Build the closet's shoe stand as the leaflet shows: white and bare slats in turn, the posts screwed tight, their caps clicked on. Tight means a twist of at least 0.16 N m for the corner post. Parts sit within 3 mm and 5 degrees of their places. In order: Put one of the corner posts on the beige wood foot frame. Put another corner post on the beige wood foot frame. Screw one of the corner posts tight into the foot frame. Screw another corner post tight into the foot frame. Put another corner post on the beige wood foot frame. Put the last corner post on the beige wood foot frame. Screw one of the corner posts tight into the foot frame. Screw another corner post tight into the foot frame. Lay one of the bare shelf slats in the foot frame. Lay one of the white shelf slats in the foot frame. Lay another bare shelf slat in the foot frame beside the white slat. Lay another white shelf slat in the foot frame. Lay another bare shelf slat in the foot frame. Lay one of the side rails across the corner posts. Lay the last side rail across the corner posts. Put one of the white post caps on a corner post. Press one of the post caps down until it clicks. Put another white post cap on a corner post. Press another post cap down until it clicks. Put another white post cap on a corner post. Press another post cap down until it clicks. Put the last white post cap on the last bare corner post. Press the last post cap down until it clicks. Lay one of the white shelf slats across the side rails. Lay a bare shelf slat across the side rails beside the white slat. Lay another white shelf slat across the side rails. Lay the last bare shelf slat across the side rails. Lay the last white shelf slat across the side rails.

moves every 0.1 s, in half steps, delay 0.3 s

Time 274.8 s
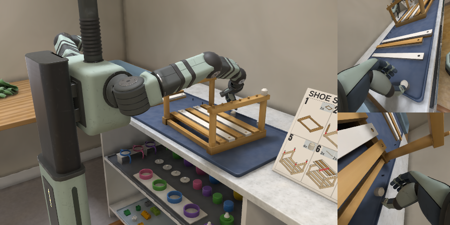C521 R571635624527596509470499595038t513514605i517565605m503565606r489565602e534565538 L418635696501596472400500497038t513486604i518435605m503435605r490435602e378564649

hold
R499518495499502502500
R499538495t500502500i500498500m500498500r500498500
R499544497499500502500t500505500i500494500m500494500r500495500
R499536497t500509500i500491500m500491500r500491500
R497520498t500511500i500490500m500489500r500490500
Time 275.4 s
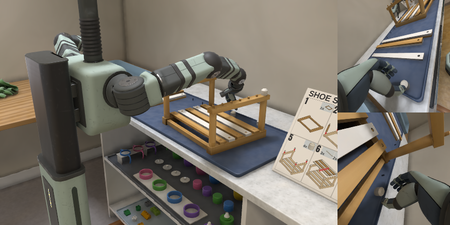C521 R571638624526596508471500596038t513514605i517565605m503565606r489565602e534568539 L418635696501596472400500497038t513486604i518435605m503435605r490435602e378564649

Rt500504500i500494500m500494500r500495500
Rt500504500i500495500m500496500r500495500
Rt500503499i500497499m500499499r500495500
R500498496t500508498i500496499m500498499r500494500
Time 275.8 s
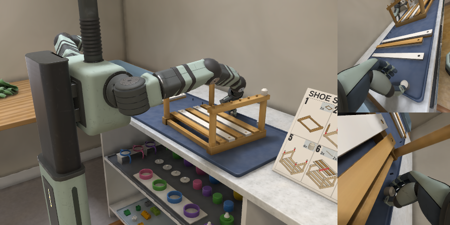C521 R571645624526596508471500596019t513522605i517555606m503554606r489555602e534572540 L418635696501596472400500497038t513486604i518435605m503435605r490435602e378564649

Rt501512496i500494497m500497498
Ri500494498
Rt501511497i500492498m500496499r500498500
hold
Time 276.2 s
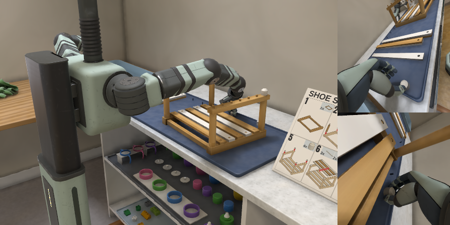C521 R571645624526596508471500596018t513523605i518554606m503554605r489549602e534572540 L418635696501596472400500497038t513486604i518435605m503435605r490435602e378564649

Ri499491498
hold
hold
hold
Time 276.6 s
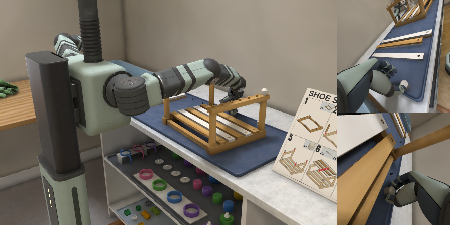C521 R571645624526596508471500596016t513524604i518554606m503553605r489547602e534572540 L418635696501596472400500497038t513486604i518435605m503435605r490435602e378564649

hold
hold
R499496497
R499478497
R498458496
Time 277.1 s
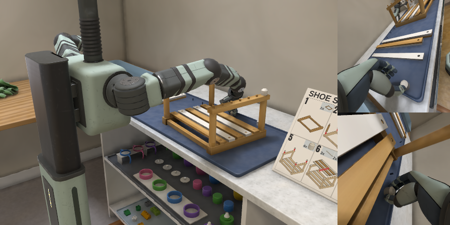C521 R571644624526596508471500596016t513524604i517554606m503553605r489547602e534572540 L418635696501596472400500497038t513486604i518435605m503435605r490435602e378564649

R498450496
R498458496e500486496
R500474496
hold
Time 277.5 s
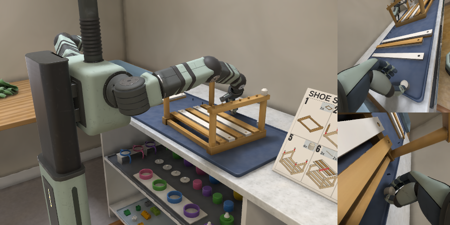C521 R571638624526596508471500596016t513524604i517554606m503553605r489547602e534567539 L418635696501596472400500497038t513486604i518435605m503435605r490435602e378564649

hold
hold
R494480487
R489456475
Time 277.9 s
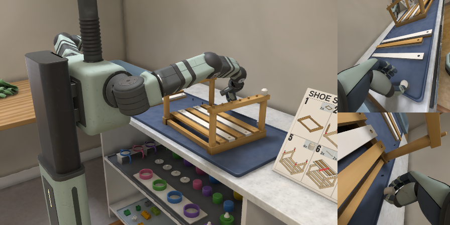C521 R572634624526596508471500596016t513524604i517554606m503553605r489547602e534566538 L418635696501596472400500497038t513486604i518435605m503435605r490435602e378564649

R487432462502500501500
R483420453501500503500
R480412447
R478410441501500503500
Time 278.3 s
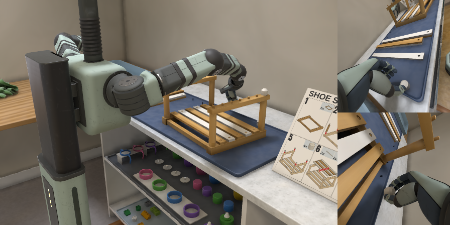C521 R570626620526596509471499596016t513524604i517554606m503553605r489547602e536557532 L418635696501596472400500497038t513486604i518435605m503435605r490435602e378564649

R475414435500500504500
R474420429500500504500
R472430424500498504500
R470438416501498505500e492470414
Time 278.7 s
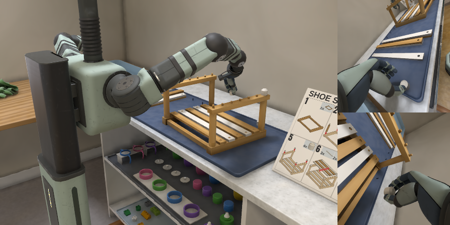C521 R565607607524597509471498596016t513524604i517554606m503552605r489547602e535542517 L418635696501596472400500497038t513486604i518435605m503435605r490435602e378564649

R467454409501500505500e491480407
R465468404500500504500e488488405
R463482400500498504500
R461494399501498505500
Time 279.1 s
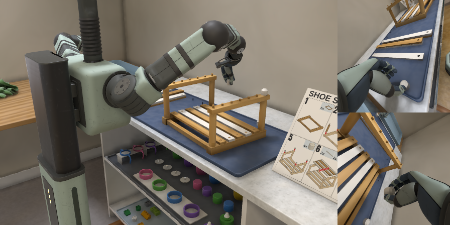C521 R560595592522597510470497595016t513524604i517554606m503552605r489547602e533534497 L418635696501596472400500497038t513486604i518435605m503435605r490435602e378564649

R462502397500500507500
R462506397
R461508399500498504500e483552405
R460508401e490578409
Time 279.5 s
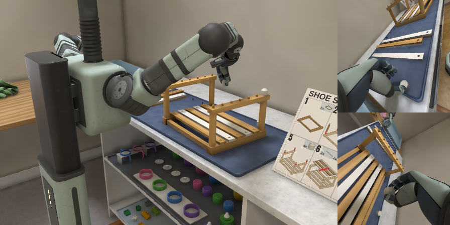C521 R551592568518598511470495595016t513524604i517554606m503552605r489547602e529536474 L418635696501596472400500497038t513486604i518435605m503435605r490435602e378564649

R463512405e493594420
R468512412499500502500e492596438
R475510430e492576458
R483508453e493550475
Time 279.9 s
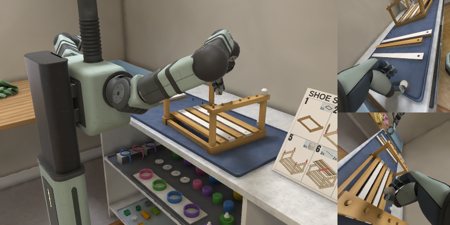C521 R543593549517598511470494595016t513524604i517554606m503552605r489547602e526552453 L418634696501596472400500497038t513486604i518435605m503435605r490435602e379564649

R491504476
R498500492
hold
hold
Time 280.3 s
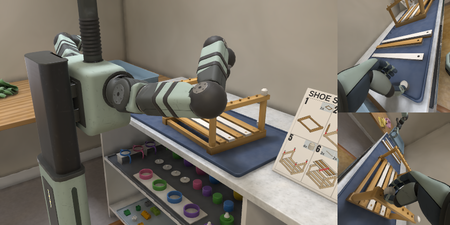C521 R539596536516598511470494595016t513524604i517554606m503552605r489547602e524565446 L418634696501596472400500497038t513486604i518435605m503435605r490435602e379564649

hold
hold
hold
R501500498499500502500
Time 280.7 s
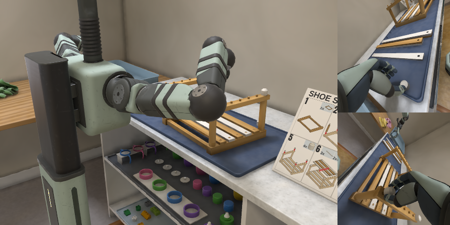C521 R539596536516598511470495595016t513524604i517554606m503552605r489547602e524565446 L418634696501596472400500497038t513486604i518435605m503435605r490435602e379564649

R503500499494500503500
R503500499494500503500
R501500498
R499504497e505508503
R499506497
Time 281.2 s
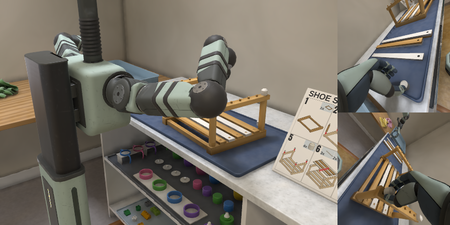C521 R539596536514599507470497595016t513524604i517554606m503552605r489547602e525562448 L418634696501596472400500497038t513486604i518435605m503435605r490435602e379564649

R499508497
R499508497500500500500
R499510497t500510498i500490497m501497499
R501510498
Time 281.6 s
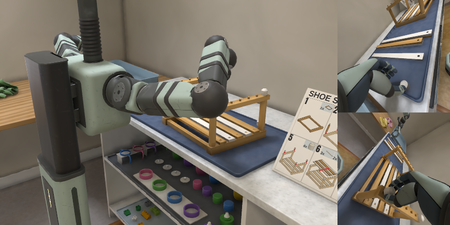C521 R539597536514599508470497595016t513524604i517554606m503552605r489547602e525564448 L418634696501596472400500497038t513486604i518435605m503435605r490435602e379564649

R499508497
R500504496
hold
hold
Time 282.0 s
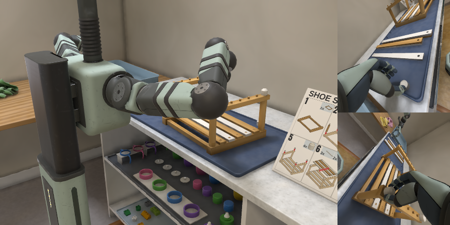C521 R539599536514599507470497595017t513524604i518553606m503553605r489547602e525564448 L418635696501596472400500497038t513486604i518435605m503435605r490435602e379564649

Rt501508498i499493498m500497499
Rt500503499i500498499m500499499
Rt500499500i500501500m500501500
Rr500501500
Rt500499500m500501500r500502500
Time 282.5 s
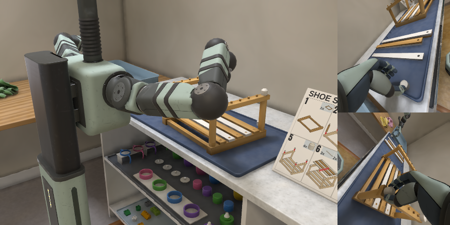C521 R539599536514599507470497595018t513523604i518554606m503553605r489547602e525565448 L418635696501596472400500497038t513486604i518435605m503435605r490435602e379564649

Rt500499500i500501500m500501500r500502500
Rt500497500i500503500m500503500r500504500
Rt500494500i500507499m500507500r500508500
Rt500496500i499505499m500506500r500508500
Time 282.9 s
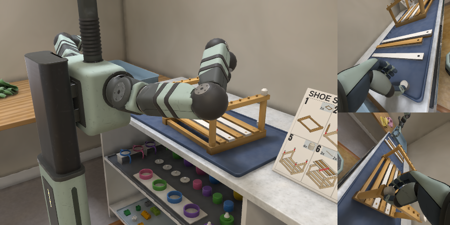C521 R539599536514599507470497595020t512522604i518556606m503554606r489549602e525565448 L418635696501596472400500497038t513486604i518435605m503435605r490435602e379564649

Ri499502500r500509500
R498496499
R498482499i500499500
R498470499
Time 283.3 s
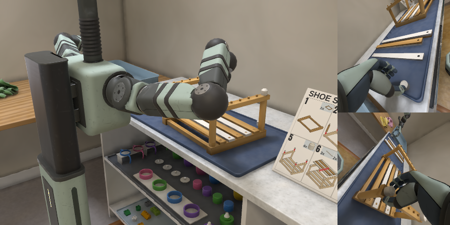C521 R539599536514599507470497595030t512518604i518562605m503561606r489558602e525565448 L418634696501596472400500497038t513486604i518435605m503435605r490435602e379564649

R497470505
R495476513
R492486521e511484518
R492496521
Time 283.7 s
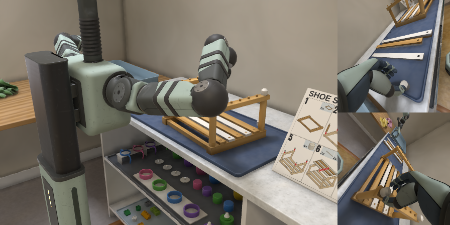C521 R539594537514599507470497595030t512518604i518560605m503561606r489561602e526562449 L418634696501596472400500497038t513486604i518435605m503435605r490435602e379564649

R495502513
hold
hold
hold
